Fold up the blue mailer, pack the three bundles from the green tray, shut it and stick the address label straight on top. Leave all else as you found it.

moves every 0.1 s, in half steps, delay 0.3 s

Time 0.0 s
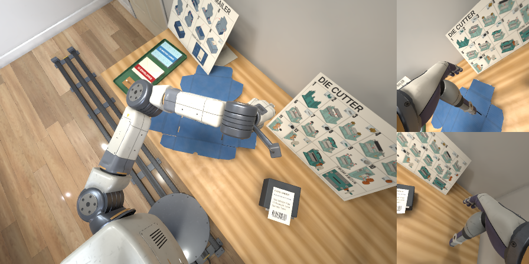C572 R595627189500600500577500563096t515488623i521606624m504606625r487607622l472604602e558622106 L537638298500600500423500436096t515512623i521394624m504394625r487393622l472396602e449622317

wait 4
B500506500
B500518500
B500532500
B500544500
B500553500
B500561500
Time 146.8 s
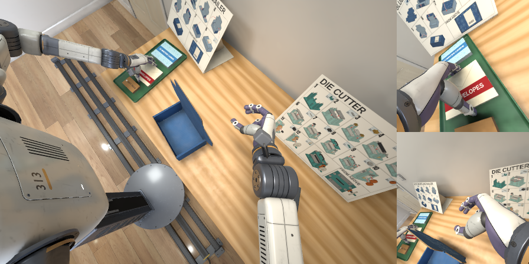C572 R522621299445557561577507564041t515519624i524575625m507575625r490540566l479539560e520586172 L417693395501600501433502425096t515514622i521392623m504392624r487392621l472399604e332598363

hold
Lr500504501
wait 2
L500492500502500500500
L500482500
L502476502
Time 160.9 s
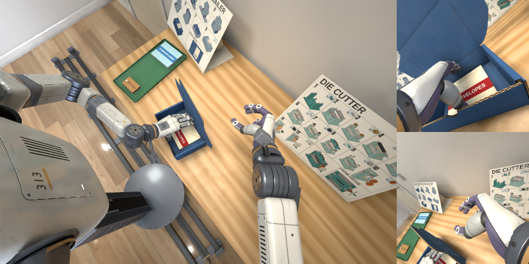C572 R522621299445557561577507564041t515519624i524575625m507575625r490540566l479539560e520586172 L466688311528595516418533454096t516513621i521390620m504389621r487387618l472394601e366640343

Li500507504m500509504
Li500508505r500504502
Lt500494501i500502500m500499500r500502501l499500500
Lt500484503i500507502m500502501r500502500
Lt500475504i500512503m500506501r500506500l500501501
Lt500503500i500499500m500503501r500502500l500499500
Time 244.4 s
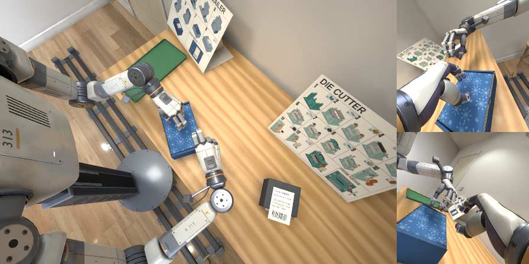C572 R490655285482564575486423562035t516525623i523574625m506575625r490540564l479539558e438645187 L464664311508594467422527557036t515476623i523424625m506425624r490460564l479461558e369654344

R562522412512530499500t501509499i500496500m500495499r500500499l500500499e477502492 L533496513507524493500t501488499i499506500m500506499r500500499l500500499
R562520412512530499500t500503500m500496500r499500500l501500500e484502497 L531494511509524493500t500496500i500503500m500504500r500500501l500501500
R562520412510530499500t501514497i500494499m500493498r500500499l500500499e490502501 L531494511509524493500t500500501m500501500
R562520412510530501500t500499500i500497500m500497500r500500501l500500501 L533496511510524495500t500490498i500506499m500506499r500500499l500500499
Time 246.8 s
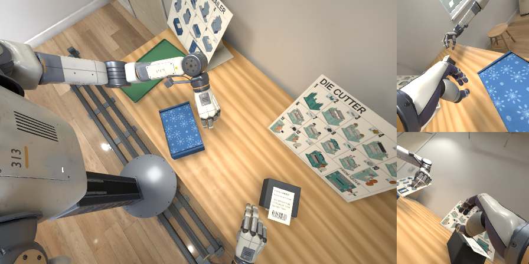C572 R532663227527547584515412544031t515524624i523569625m506570625r490540566l478539560e441645172 L497661308507598483472518594015t515468624i524438625m506438625r490460566l479461560e413637349

B511459500
B508472500
B503487500
hold
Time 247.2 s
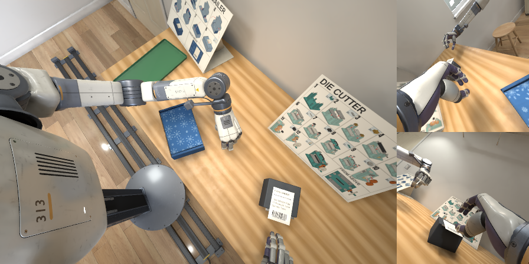C572 R548663207527547584515412544031t515524624i523569625m506570625r490540566l478539560e456645153 L513661288506598483472518594015t515468624i524438625m506438625r490460566l479461560e429637330

hold
hold
hold
hold
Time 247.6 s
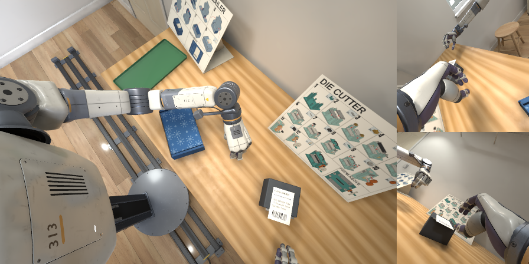C572 R553664201527547584515412544031t515524624i523569625m506570625r490540566l478539560e461645147 L518661282506598483472518594015t515468624i524438625m506438625r490460566l479461560e434637324

hold
hold
hold
hold
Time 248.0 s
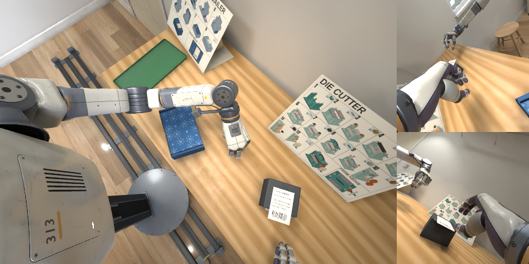C572 R553663202527547584515412544031t515524624i523569625m506570625r490540566l478539560e461645147 L518661282506598483472518594015t515468624i524438625m506438625r490460566l479461560e434637324

hold
R506528518506500497500
R511552535510500495500
R513570551514500495500
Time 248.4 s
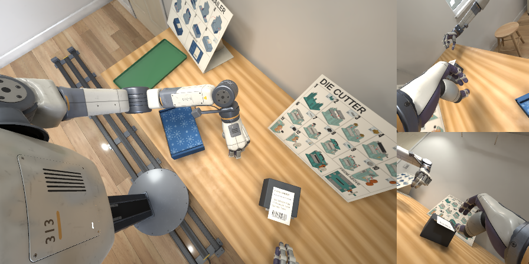C572 R552663202527547584515412544031t515524624i523569625m506570625r490540566l478539560e461645147 L517661283506598483472518594015t515468624i524438625m506438625r490460566l479461560e434637324

R514564547514500495500
R509542531
hold
R500502500
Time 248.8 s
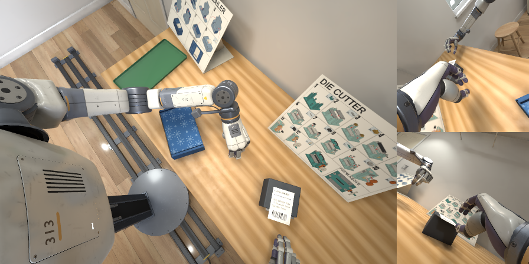C572 R554671208528541587513409539031t515524624i523570625m506570625r490540566l478539560e466647155 L518661282506598483472518594015t515468624i524438625m506438625r490460566l479461560e434637324

hold
hold
R506502518
R511504535
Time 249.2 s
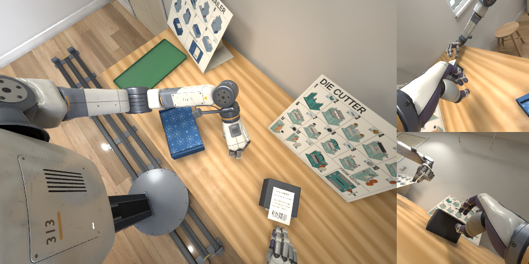C572 R555676212528537588512407535031t515524624i523570625m506570625r490540566l478539560e470648160 L518661282506598483472518594015t515468624i524438625m506438625r490460566l479461560e434637324

R514504549
R516504545
R509504531
hold
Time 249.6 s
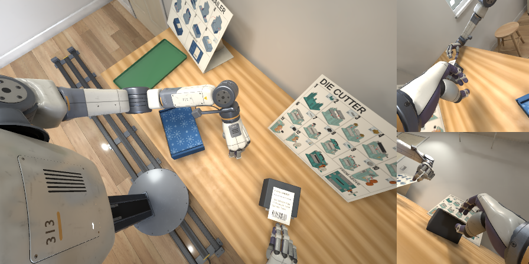C572 R557677216528538588512407536031t515524624i523570625m506570625r490540566l478539560e472648163 L518661282506598483472518594015t515468624i524438625m506438625r490460566l479461560e434637324

hold
Rt500505500i500497500m500495500
hold
Rt500505500i500496500m500495500
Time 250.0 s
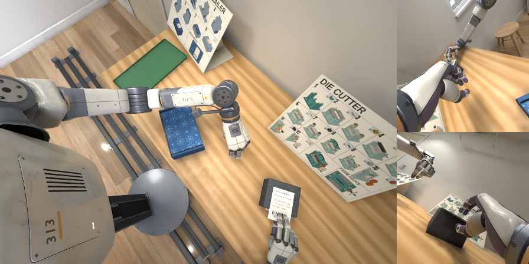C572 R558678221528538588512407536031t515524624i523570625m506570625r490540566l478539560e473648166 L518661282506598483472518594015t515468624i524438625m506438625r490460566l479461560e434637324

Rt500504500i500497500m500495500
Rt500504500i500497500m500495500
Rt500504500i500496500m500495500
Rt500504500m500495500
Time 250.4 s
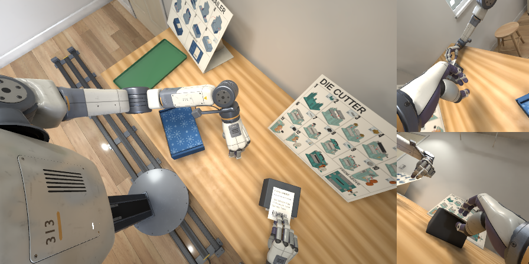C572 R558677221528538588512407536023t515529624i523567625m506565625r490540566l478539560e473648166 L518661282506598483472518594015t515468624i524438625m506438625r490460566l479461560e434637324

Rt500504500i500496500m500495500
Rt500504500i500496500m500495500
Rt500504500m500495500
Rt500504500i500496500m500495500
